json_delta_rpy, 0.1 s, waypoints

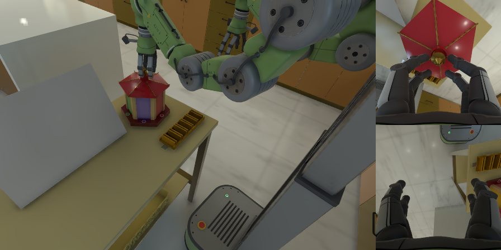R 433 -260 1064, 0 0 -100, 0 100 0, 126, tips 18 -74 147, 18 74 147, -18 74 147, -18 -74 147. L 587 114 1023, 0 0 -100, 61 -79 0, 36, tips 19 25 147, 18 -26 147, -18 -22 146, -18 22 146. Base. Camera -18 605 1480, 43 -58 -69, -74 -67 10

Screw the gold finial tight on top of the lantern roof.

{"right": {"position": {"x": 0.3, "y": 0.6, "z": -0.1}, "rotation": {"roll": -0.1, "pitch": 0.0, "yaw": 0.0}}, "left": {"position": {"x": 10.1, "y": -5.7, "z": 2.5}, "rotation": {"roll": 0.1, "pitch": 0.1, "yaw": 38.6}, "grip": 0.29, "thumb": {"thumb_x": 0.0, "thumb_y": 0.5, "thumb_z": 0.0}, "index": {"index_x": 0.0, "index_y": -0.2, "index_z": -0.2}, "middle": {"middle_x": 0.0, "middle_y": -3.7, "middle_z": 0.1}, "ring": {"ring_x": 0.0, "ring_y": 2.4, "ring_z": 0.5}}, "base": {"forward": -0.5, "left": 0.0, "turn_left": 0.0}}
